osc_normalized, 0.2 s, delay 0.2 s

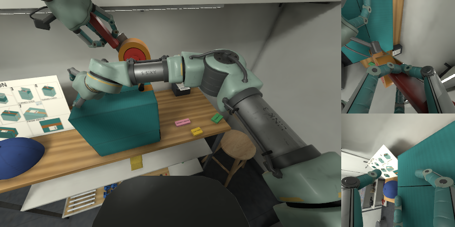R 495 333 1106, 47 73 -49, -26 -42 -87, 83, tips 0 -50 146, 43 25 146, -42 24 146. L 549 206 1264, 61 -26 -75, 64 72 27, 14, tips 0 12 143, 5 4 138, -25 -8 146. Base. Head 0 45. Camera 105 1 1374, 71 0 -71, 0 -100 0

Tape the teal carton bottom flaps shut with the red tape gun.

[0.002, 0.000, -0.001, 0.000, 0.000, 0.000, -0.43, 0.000, 0.000, 0.000, 0.000, 0.000, 0.000, -0.002, 0.006, 0.004, 0.000, 0.000, 0.000, 0.000, 0.000, 0.000, 0.76, 0.000, 0.000, 0.000, 0.000, 0.000, 0.000, 0.000, 0.000, 0.000, 0.000, 0.000, 0.000, 0.000, 0.000]
